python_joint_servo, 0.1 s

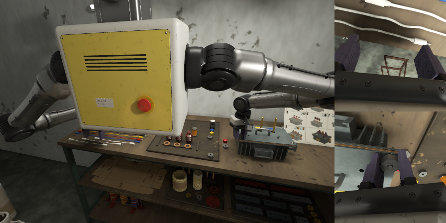R joints 42 77 -74 123 64 -70 32, 341 -383 123, 0 0 -100, -29 96 0, 27. L joints -18 54 -2 115 49 -86 21, 310 440 60, 0 0 -100, 0 -100 0, 94. Torso joints 462. Base. Camera -451 -207 573, 90 22 -38, 22 -97 -4
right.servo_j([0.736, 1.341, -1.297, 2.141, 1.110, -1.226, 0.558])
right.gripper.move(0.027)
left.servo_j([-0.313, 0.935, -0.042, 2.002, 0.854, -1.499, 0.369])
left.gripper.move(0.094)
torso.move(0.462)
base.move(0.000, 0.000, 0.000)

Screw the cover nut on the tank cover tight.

right.servo_j([0.703, 1.337, -1.254, 2.138, 1.113, -1.237, 1.004])
right.gripper.move(0.000)
left.servo_j([-0.310, 0.934, -0.044, 2.001, 0.854, -1.499, 0.368])
